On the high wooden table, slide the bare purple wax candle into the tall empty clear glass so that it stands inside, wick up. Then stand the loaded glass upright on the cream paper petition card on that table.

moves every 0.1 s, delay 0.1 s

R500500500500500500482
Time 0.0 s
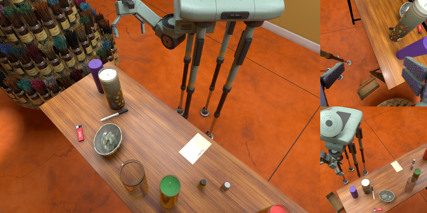C556 R463657461509585448410484459120e450665560

R497498495499501500500
R493495486498502500500
R489490474496503501500
R485484461494505501500
R482481453493506500500
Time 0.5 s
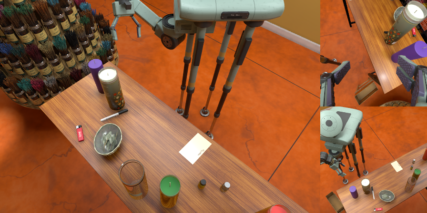C556 R460653453507582444409482463102e449662557

R482478448492506500500
R484477445492507500500e487485461
R487477444492507500500e480495451
R489479443492507500500e480501447
R491480443491507499500e485500447
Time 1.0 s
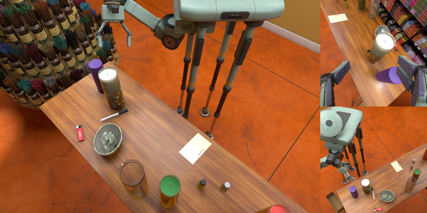C556 R451642424500575433405479476102e442654537

R494481442492506499500e488501445
R496482442492506498500e491503443
R499485440492507498500e496503443
R501488439492507498500e500504443
R504489440493506498500e505501448
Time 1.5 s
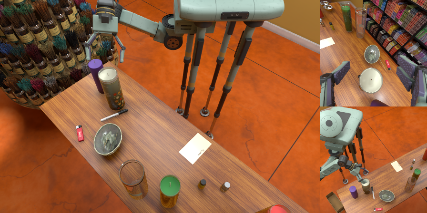C556 R448632392494565425402480490102e437654506

R506492439493506497500e508502448
R509495439493506497500e511504449
R512499440493506497500e515501454
R515501441494506496500e518502456
R518503443494506496500e520506452
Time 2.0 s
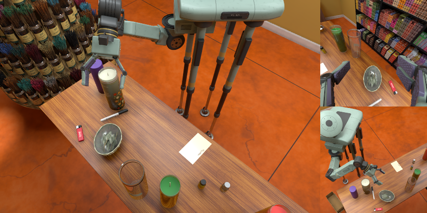C556 R453629359490557419401486503102e442654477

R521507444494506497500e521508456
R523510445495506496500
R526511446495505496500
R529512448495505496500
R529513453495505496500
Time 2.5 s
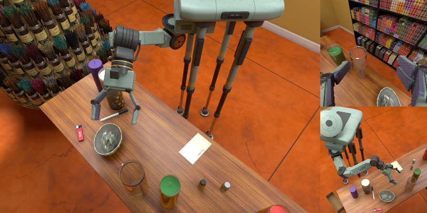C556 R465634329485551415401494513102e456656454

R528512459496504497500
R524510469497503498500
R518507478498502498500
R509504488
R503502496499501500500
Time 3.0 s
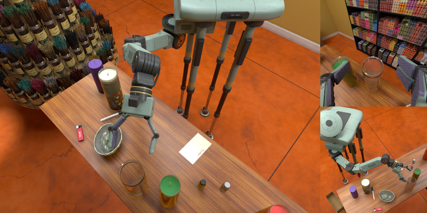C556 R477639311483548414402500519102e471657440

hold
hold
R500502499
R499508494
R497517487
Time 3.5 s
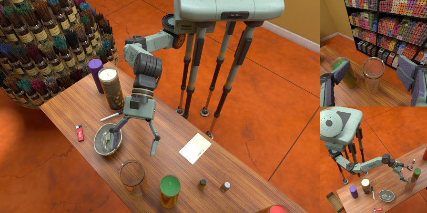C556 R478640310482547414402500520102e472657439

R496529480
R495538476
R496541479
R496541485
R498533490
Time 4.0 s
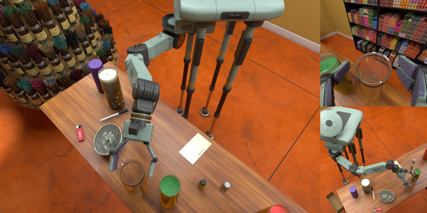C556 R475656300482548414402500520102e473665434

R499523494
R500511498
hold
hold
hold
hold
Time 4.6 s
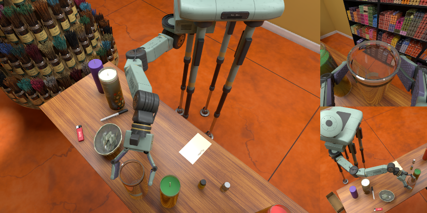C556 R475666298482547414402500520102e471671433

R500500500500500500460
R500500500500500500460
R500500500500500500460
R500500500500500500465
hold
hold
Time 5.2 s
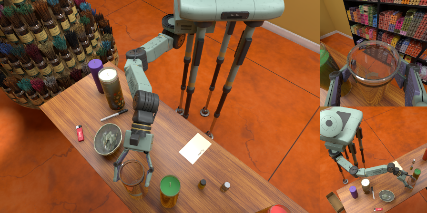C556 R475666298482547414402500520079e471671433

hold
hold
hold
hold
hold
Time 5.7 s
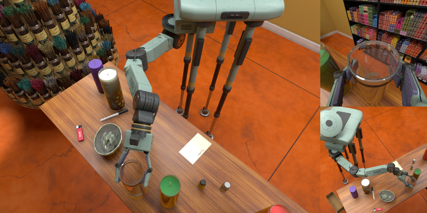C556 R475666298482547414402500520073e471671433

hold
R501492502
R503485506
R510482516e492496507
R517486528500499500500e480498514
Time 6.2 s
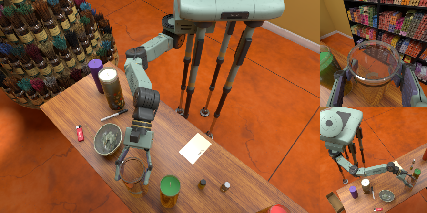C556 R476663299482547414402500520073e471669434

R522492537500498500500
R525496543500497500500
R527498544500495499500
R527499544500494499500
R528500545500494500500
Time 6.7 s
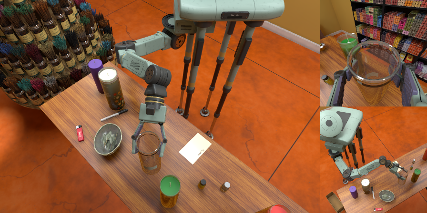C556 R489660321487547413401500515073e458669445

R528500545500495500500
R528500545501495500500
R527500544501495500500
R525502541
R522506535
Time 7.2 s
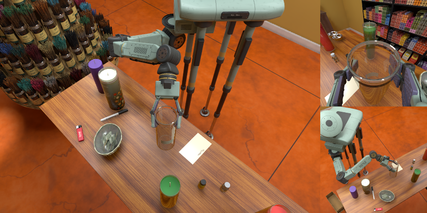C556 R503660345495547412400500506073e448668456

R515510524
R509513514
R503512505
R501508501
hold
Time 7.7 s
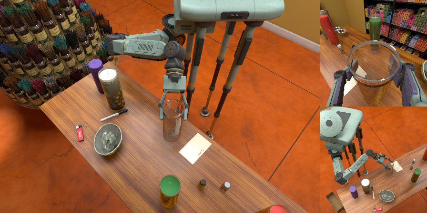C556 R509665354495547412400500506073e445668460

hold
R500501500500499500521
hold
hold
R500500500
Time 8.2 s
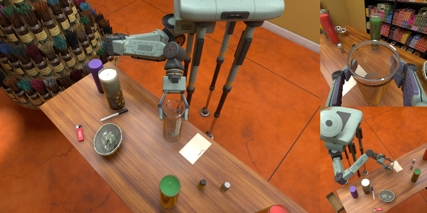C556 R509666354496547412400500505078e445669460

hold
hold
hold
hold
R500491505
R501481512
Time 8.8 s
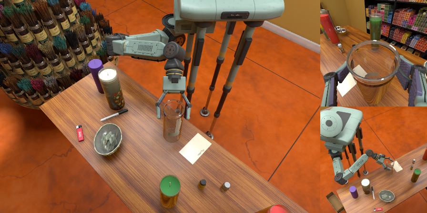C556 R509666354496547412400500505094e445669460

R501470519
R500462523500501500500e502483508
R498459527500502500500
R494461530501504500500
R480472532501507500500
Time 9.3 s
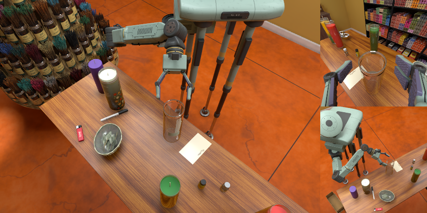C556 R509650365495547412400500506094e445661464

R467487532501509500500
R459496533501511499500e485502530
R458499532501513499500e486504529
R457500532501514500500e488502530
R455501533501516500500
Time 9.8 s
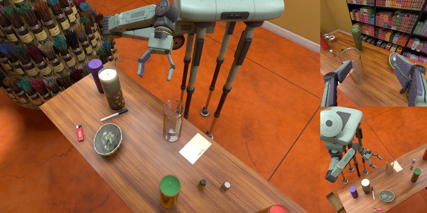C556 R490642385477548415403501526094e440658479

R456501532501516500500
R457501532502516500500
R458501532502516499500e495500528
R457501532501516500500e495503527
R455502533501516500500e495505529
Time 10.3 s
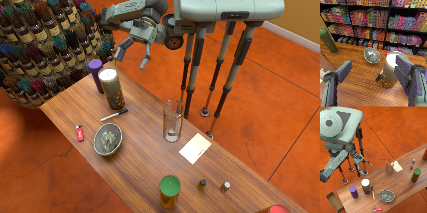C556 R467642403454550426415501553094e436658496

R457503532501514500500e499500538
R458505532501512500500e501499546
R459506533501510500500
R461506531501508499500e501508541
R463507527501506499500e505506542
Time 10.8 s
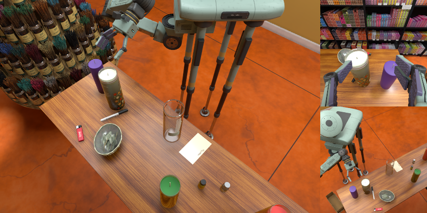C556 R443644421439551439429500571094e434660517

R473505520
R483503514
R492501506
hold
R500500500
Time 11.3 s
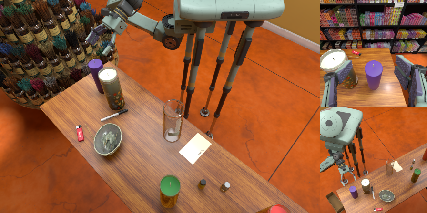C556 R433646429438552441432500573094e436665531

hold
R499502500500501500460
R496507497500500500460
R493513493500500500460
R490519490500500500460
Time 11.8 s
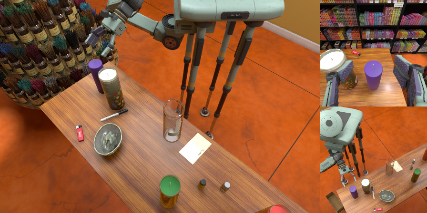C556 R432648428437552442432500573087e435665531

R489522489500500500460
R491517492500500500464
R494511494
R497505497
hold
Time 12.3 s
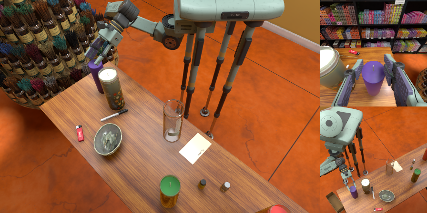C556 R427657424437552442432500573043e434671530

hold
hold
R500500500500500500462
hold
hold
hold
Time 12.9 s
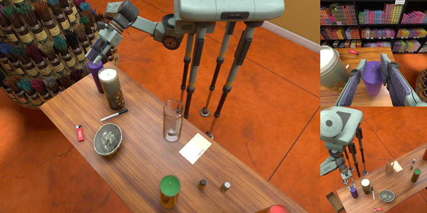C556 R427657424437552442432500573027e434671530

hold
hold
hold
hold
hold
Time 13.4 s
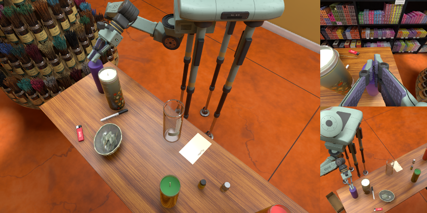C556 R427657424437552442432500573002e434671530

hold
hold
hold
R501492500
R502481500
R506468502
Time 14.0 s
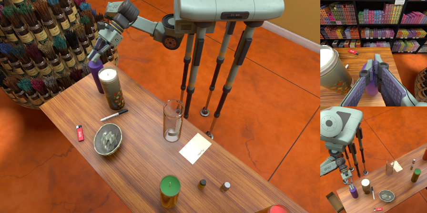C556 R427656424437552442432499573001e434670530

R512459503e506476490
R518452503499499501500e508472488
R520450503499498501500e510471489
R522448503499496501500e511471489
R523450501499494501500e511474488
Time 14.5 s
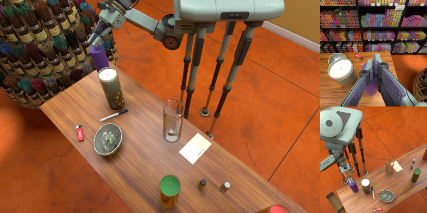C556 R434634425439552441431500572001e438656525

R528452498499491501500
R533458495499490501500
R539462490499488502500
R543468485499487502500e511481478
R545476479499486501500e508487470
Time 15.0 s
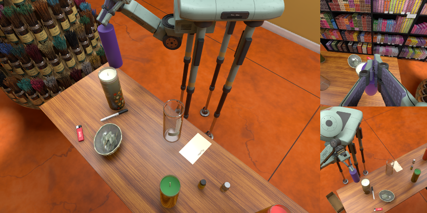C556 R448612424447552433421500562001e445642517

R544482474499486500500e505494458
R543487469499486501500e504499449
R542491465500485501500e506501448
R540495463500486500500e508502453
R538497461499486500500e510502458
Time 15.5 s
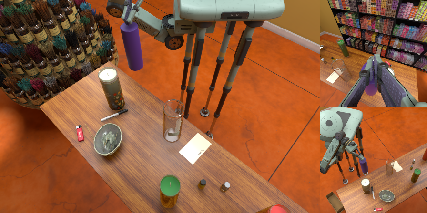C556 R474601408469552420407498536001e449638493

R536498459499487501500e512502461
R533499458500488500500e515502463
R532500457500490500500e518502464
R530500456499491500500e520502465
R530499454499493500500e524502464
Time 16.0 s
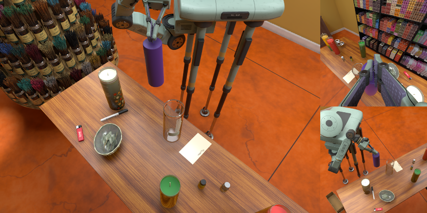C556 R492600387486552416401498515001e456639471

R527499456500495500500e526502465
R524499460e528501468
R518500467e524502476
R512499477499500500500e517502484
R507499485e512501489
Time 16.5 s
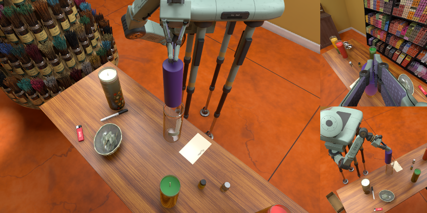C556 R507600363495552415400498505001e471639453

R502499493
hold
R499498501
hold
hold
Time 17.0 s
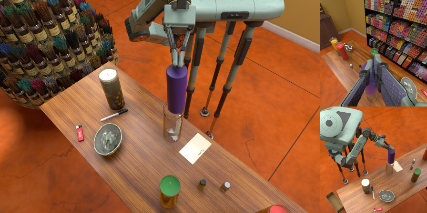C556 R510601357495552415400498505001e474640450

hold
R500500501500500501500
R501501501500500502500e502504495
R501502501500500503500e502506493
R501504500500500503500e501506494
R500508500
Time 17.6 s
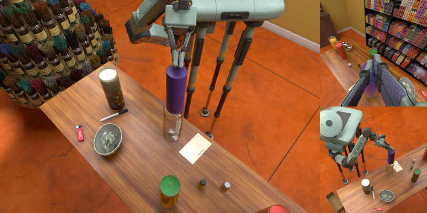C556 R510601357493552415400495505001e475641449

R500513501
R500519501
R500526501
R500535500e482524496
R500543500e480530495
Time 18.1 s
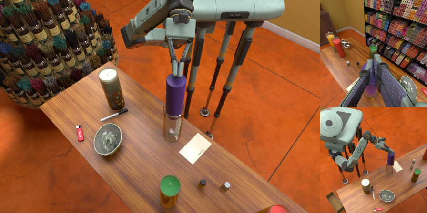C556 R510611357492551414400494505001e469647448

R500549500e479532497
R500550500e477528504
R500548501
R500546501
R500539501
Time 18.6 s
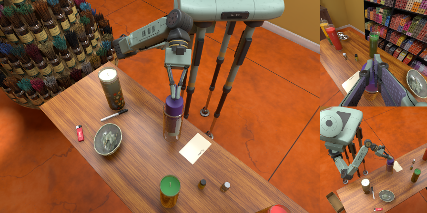C556 R510640357492551414400494505001e457664448

R500529501
R500520501501500500500
R500511500
R500505500
R500501501
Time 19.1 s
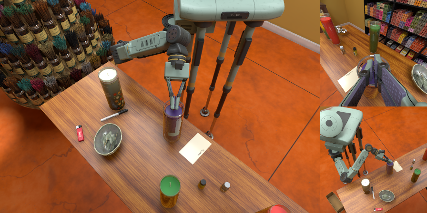C556 R510653357492552415400494505001e452672449

hold
hold
R500499500500500500510
R500499500500500500506
hold
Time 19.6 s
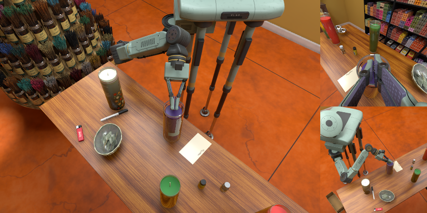C556 R510653357492552415400494505004e452673449

hold
R500500500
R500495502
R501489503
R501486504
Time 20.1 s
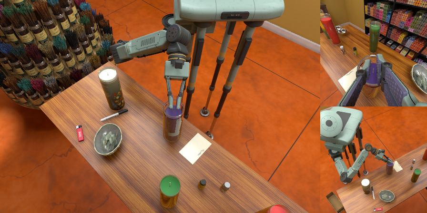C556 R510651358493552415400494505012e452672449

R500487504e503494499
R500492502
R500497500
hold
hold
R499500499500500500540
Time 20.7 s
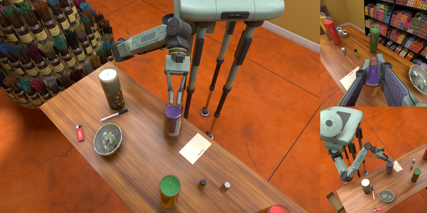C556 R510646359493552415400494505012e453669449

R499500498501500499540
R500501498502500499540
R500500499503500499540
R500500498504500498540
R500500498504500498540
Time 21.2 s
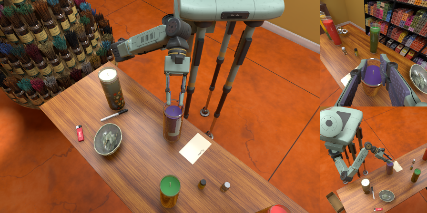C556 R510647358493554416400495505029e454669448

R500500498504500498540
R500499498504500498540
R500500499503500498540
R499500498503500498533
R499500498
